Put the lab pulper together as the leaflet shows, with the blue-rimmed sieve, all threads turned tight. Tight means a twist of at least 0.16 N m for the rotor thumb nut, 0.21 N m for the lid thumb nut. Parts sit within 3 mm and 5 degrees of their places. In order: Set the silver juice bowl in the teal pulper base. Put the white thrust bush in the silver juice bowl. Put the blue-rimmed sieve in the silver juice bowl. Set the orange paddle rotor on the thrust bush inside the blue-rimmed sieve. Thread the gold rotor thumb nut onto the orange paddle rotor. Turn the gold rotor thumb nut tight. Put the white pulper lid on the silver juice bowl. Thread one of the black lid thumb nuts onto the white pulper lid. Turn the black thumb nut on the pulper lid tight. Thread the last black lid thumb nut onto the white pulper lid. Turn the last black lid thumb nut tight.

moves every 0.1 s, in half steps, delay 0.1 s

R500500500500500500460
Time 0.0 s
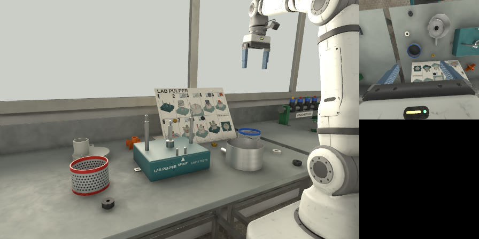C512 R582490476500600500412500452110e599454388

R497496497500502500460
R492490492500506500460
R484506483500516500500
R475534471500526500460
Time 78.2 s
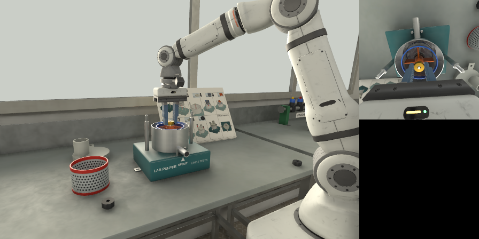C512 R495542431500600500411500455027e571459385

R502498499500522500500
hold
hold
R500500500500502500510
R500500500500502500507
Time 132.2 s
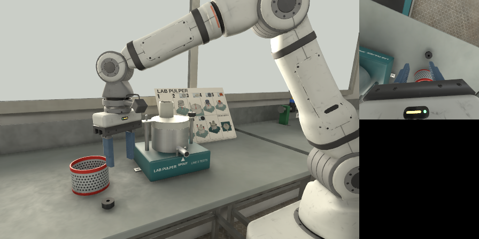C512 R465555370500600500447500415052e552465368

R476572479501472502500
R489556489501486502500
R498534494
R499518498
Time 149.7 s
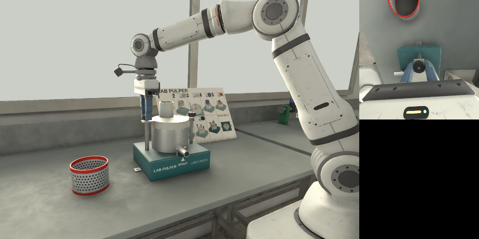C512 R475535420500600500459500591031e560463385

R500500500500604500500
R500500500500564500500
R500500500500522500500
hold
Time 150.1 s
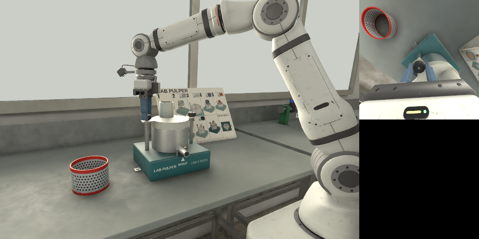C512 R475535420500600500517500599031e560463385

hold
R500500500500500500510
R500500500500500500508
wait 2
R500498500500492500500
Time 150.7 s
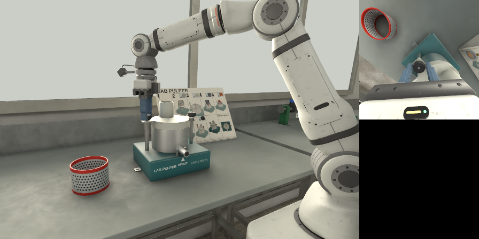C512 R475535420500600500517500598039e560463385

R500498500500454500500
R500500500500414500500
R500500500500396500500
R500500500500392500500
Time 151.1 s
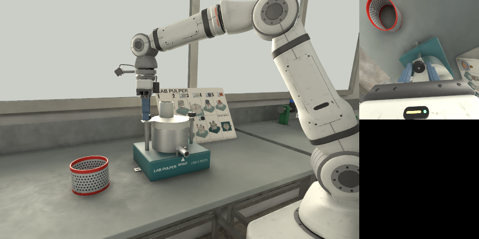C512 R475535420500600500484500599039e560463385

R500500500500390500500
R500500500500390500500
R500500500500390500500
R500498500500390500500
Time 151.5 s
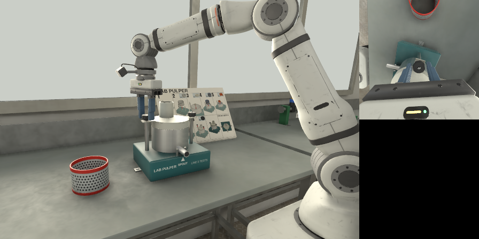C512 R475535420500600500417500556039e560463385

R500498500500390500500
R500500500500390500500
R500500500500392500500
R500500500500392500500
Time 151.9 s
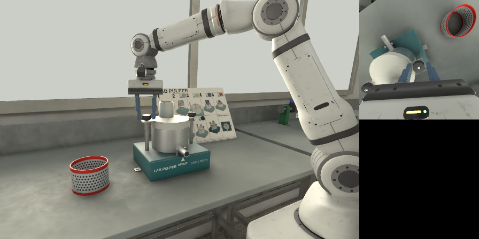C512 R475535420500600500403500477039e560463385

R502500499500390500500
R502500499500390500500
R500498500500390500500
R500498500500390500500
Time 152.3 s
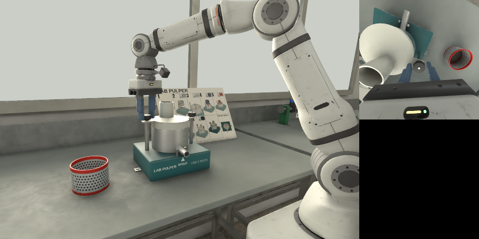C512 R475535420499600500451500413039e560463385

R500500500500390500500
R500500500500392500500
R500500500500392500500
R500500500500390500500
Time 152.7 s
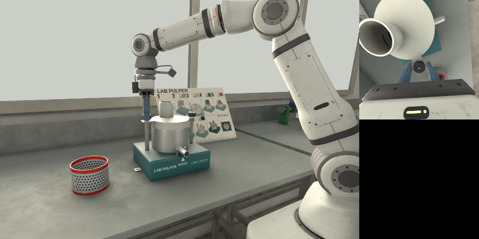C512 R475535420499600500530500405039e560463385

R500500500500390500500
R500500500500390500500
R500500500500390500500
R500500500501398502500
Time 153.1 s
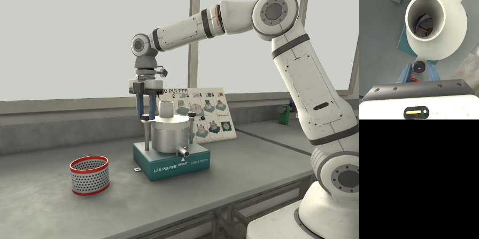C512 R475535420500600499591500458039e560464385

R500500500501436502500
hold
hold
hold
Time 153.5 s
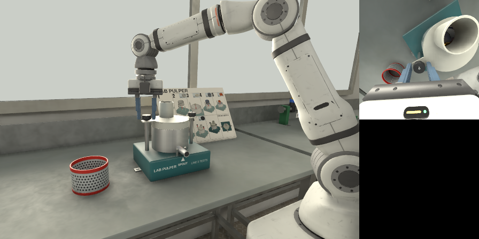C512 R475535420499600500600501506039e560463385

R501498497500500500487
hold
R500500500
hold
hold
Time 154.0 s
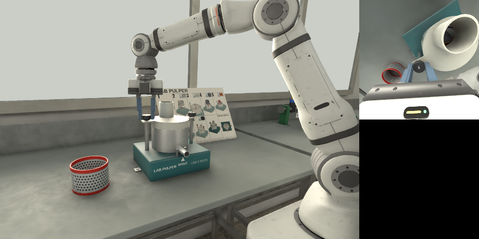C512 R475535420499600500600501506031e560463385

hold
R499500503500524500492
R498500501500568500500
R499500503500600500500
R501500502500610500500
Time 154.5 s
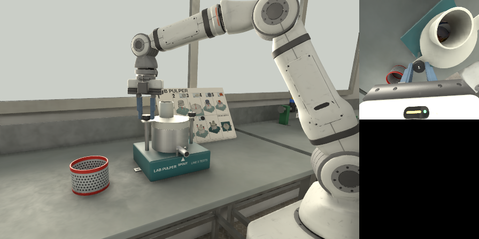C512 R475535420499600500599501483030e560463385

R501500502500612500500
R501500502499610498500
R500500500499610498500
R500500500500610500500
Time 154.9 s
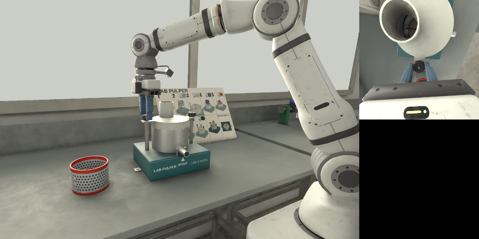C512 R475535420499600500554500416030e560463385

R500500500500610500500
R500500500498610501500
R500500500498610501500
R500500500498610501500
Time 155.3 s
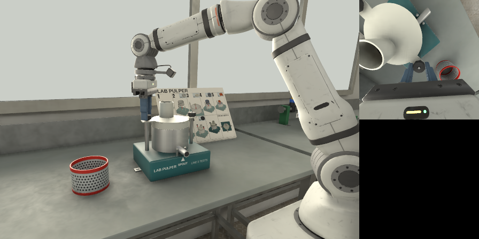C512 R475535420499600500475500403030e560463385

R500500500498610501500
R500500500498610501500
R499500498498610501500
R499500498498610501500
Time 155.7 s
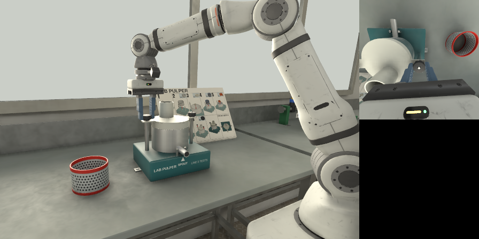C512 R475535420500600500412500453030e560463385

R499500498498610501500
R499500498500610500500
R499500498500610500500
R499500498500610500500
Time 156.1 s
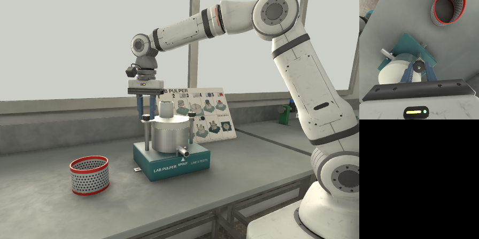C512 R475535420500600500406500533030e560463385

R497500499500610500500
R497500499500610500500
R497500499500608500500
R497500499500608500500
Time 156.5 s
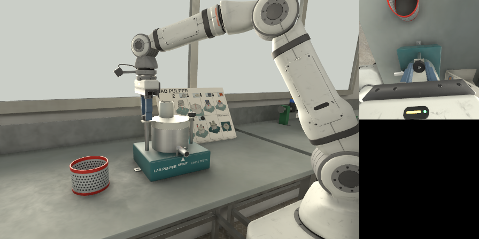C512 R475535420500600500460500592030e560463385

R497500499500586500500
R498500501500542500500
hold
hold
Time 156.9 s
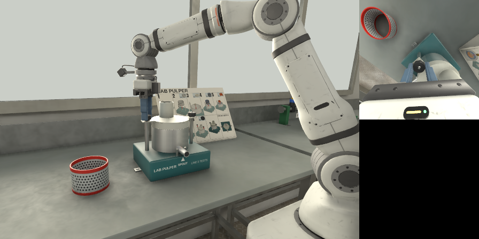C512 R475535420500600500518500598030e560463385

R498500501500500500510
R498500501501500502509
hold
hold
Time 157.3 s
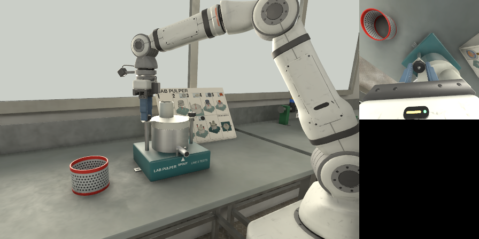C512 R475535420499600500519500598038e560463385

R500500500500492500500
R500500500500454500500
R500500500500412500500
R500500500500394500500
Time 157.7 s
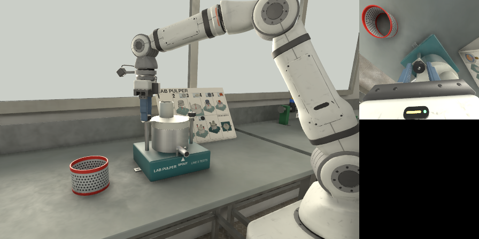C512 R475535420499600500504500600039e560463385

R500500500500390500500
R500498500500390500500
R502498499500390500500
R502500499502390499500
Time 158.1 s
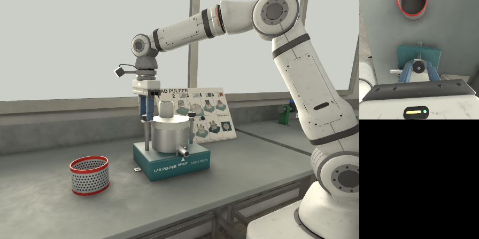C512 R475535420499600500430500572039e560463385

R500500500500390500500
R499500498500390500500
R500500500500392500500
R500500500500392500500
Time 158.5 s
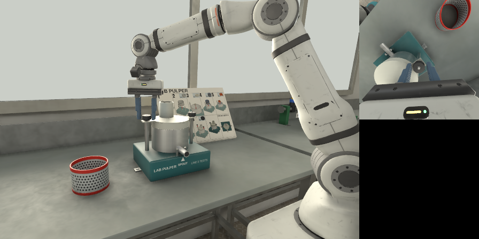C512 R475535420499600500400499497039e560463385

R500500500500390500500
R500500500500390500500
R500498500500390500500
R500500500500390500500
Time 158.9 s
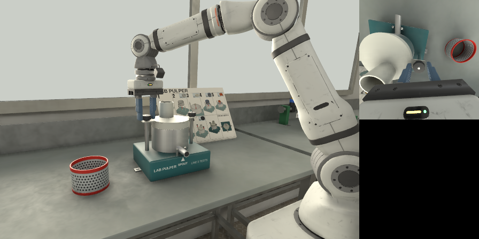C512 R475535420499600500434499425039e560463385

R500500500500390500500
R500500500500390500500
R500500500500390500500
R500500500501390502500
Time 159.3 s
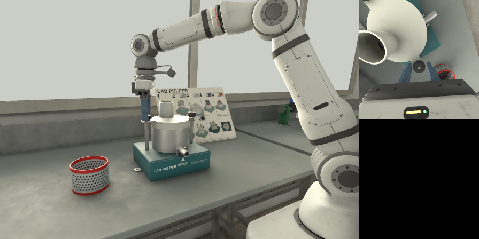C512 R475535420500600499511499401039e559464385

R500498500501392502500
R502498499500392500500
R500500500502390499500
R500500500500390500500
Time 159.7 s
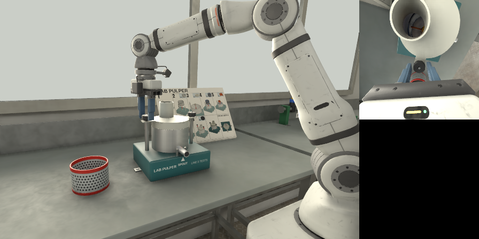C512 R475535420500600499580500440039e560463385

R500500500500398500500
R500500500500436500500
R500500500500476500500
hold
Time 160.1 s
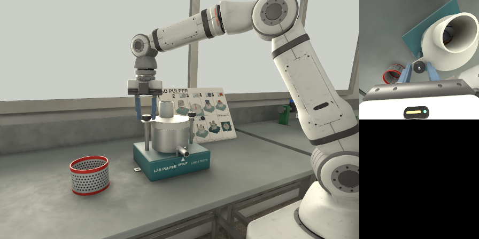C512 R475535420500600500600500504039e559464385

hold
R500500500500502500486
hold
hold
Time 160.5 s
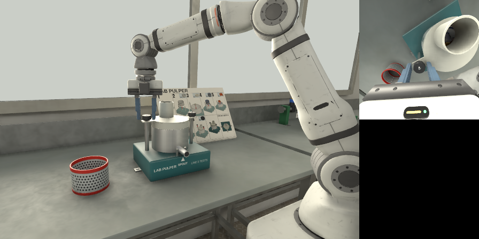C512 R475535420500600500600500506039e559464385

hold
hold
hold
R499498498501508502492
R499500498501546502500
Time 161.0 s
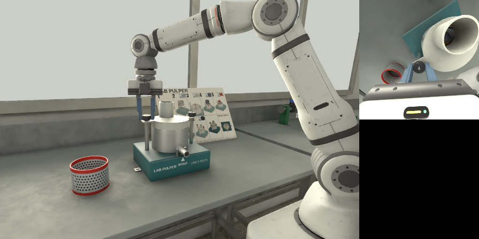C512 R475535420500600500600500505031e559464385

R499500498500586500500
R499500498500606500500
R499500498500610500500
R499500498500610500500
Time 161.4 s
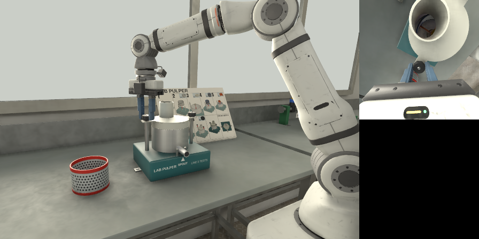C512 R475535420500600500584500445030e560463385

R499500498500610500500
R497500499500610500500
R497500499500612500500
R498500501500612500500
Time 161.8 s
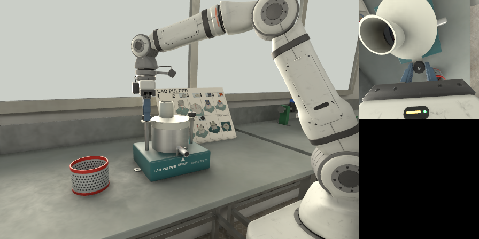C512 R475535420500600500517500401030e560463385

R498500501500610500500
R498500501500610500500
R498500501500612500500
R498500501500612500500
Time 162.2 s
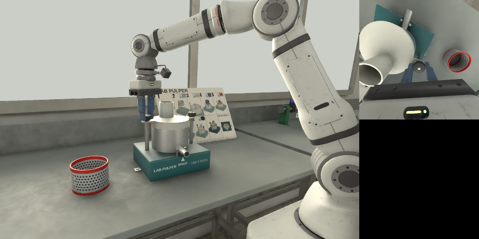C512 R475535420500600500439499421030e560463385

R498500501500610500500
R498500501500610500500
R498500501500612500500
R498500501500612500500
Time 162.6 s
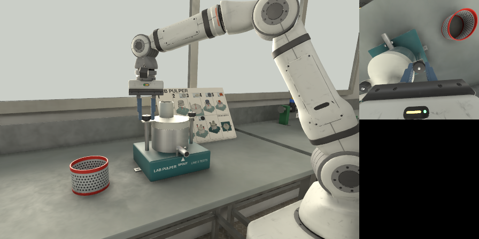C512 R475535420499600500400499491030e560463385

R500500500500610500500
R500500500500610500500
R500500500500610500500
R500500500500610500500
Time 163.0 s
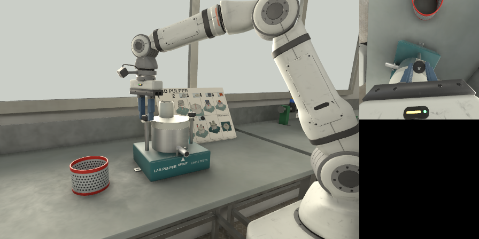C512 R475535420499600500426499567030e560463385

R500500500500610500500
R500500500500610500500
R500500500498602501500
R500500500498564501500
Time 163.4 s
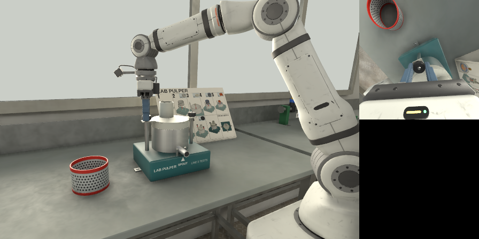C512 R475535420499600500499500600030e560463385

R500500500500524500500
hold
hold
R500500500500500500510
R500500500500500500508
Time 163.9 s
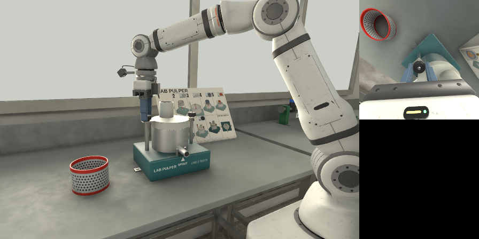C512 R475535420499600500518500598030e560463385

hold
hold
R500500500500492500500
R500498500500450500500
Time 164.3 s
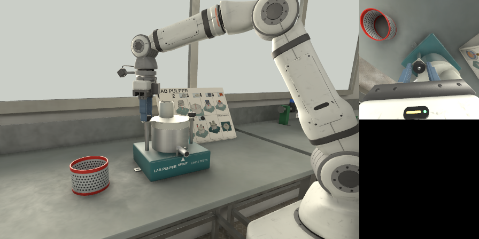C512 R475535420499600500518500598038e560463385

R500498500500406500500
R500500500500384500500
R500500500500380500500
R500500500500380500500
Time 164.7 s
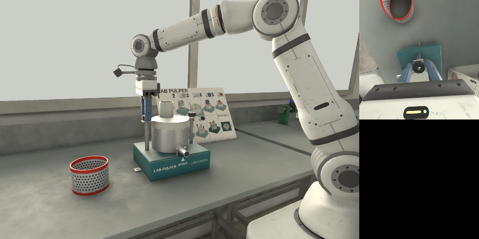C512 R475535420499600500450499587038e560463385

R502500499500382500500
R502500499500382500500
R500498500500380500500
R500498500500380500500
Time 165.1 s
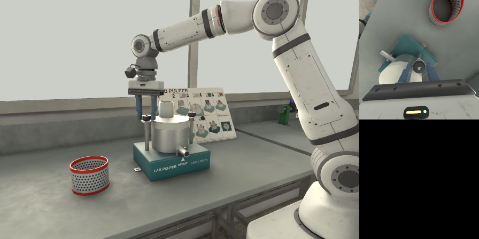C512 R475535420499600500401499516038e560463385

R500500500500382500500
R500500500500382500500
R500500500500380500500
R500500500502380499500
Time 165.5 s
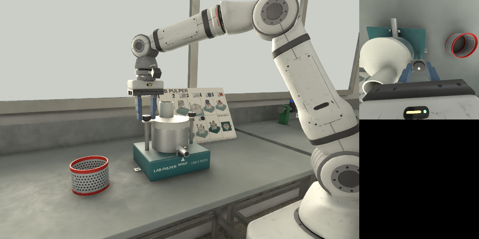C512 R475535420499600499426499433038e560463385

R500500500502380499500
R499500498500380500500
R500500500500382500500
R500500500500382500500
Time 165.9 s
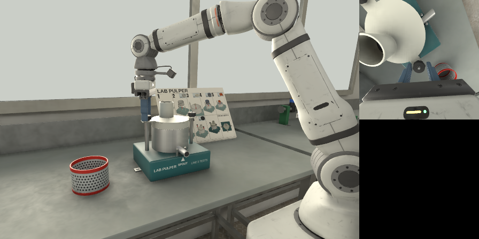C512 R475535420499600500507500400038e560463385

R502498499500380500500
R500498500500380500500
R500500500500382500500
R500500500500382500500
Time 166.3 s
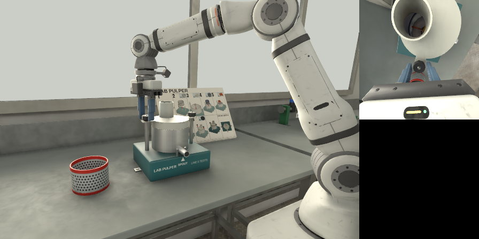C512 R475535420500600500582500443038e560463385

R500500500500380500500
R500500500501380502500
R500500500501390502500
R502498499500430500500
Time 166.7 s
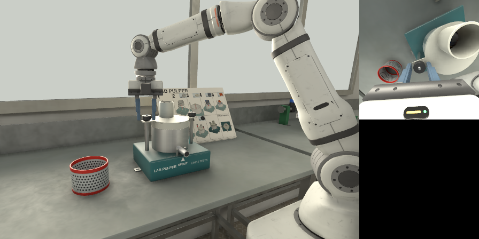C512 R475535420499600500596501527038e560464385

hold
R500500500
hold
R500500500500500500487
hold
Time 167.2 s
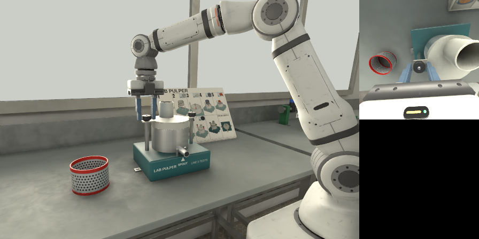C512 R475535420500600500589500546038e560463385

hold
hold
hold
hold
R500500500500508500492
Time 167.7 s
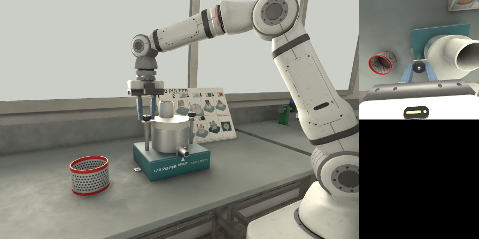C512 R475535420500600500588500547031e560463385

R500500500500548500500
R500500500500590500500
R500500500500610500500
R500500500500614500500
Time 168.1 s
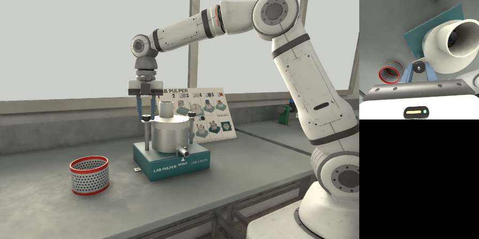C512 R475535420500600500600500503031e560463385

R500500500500614500500
R500500500500614500500
R500500500500616500500
R500500500500616500500
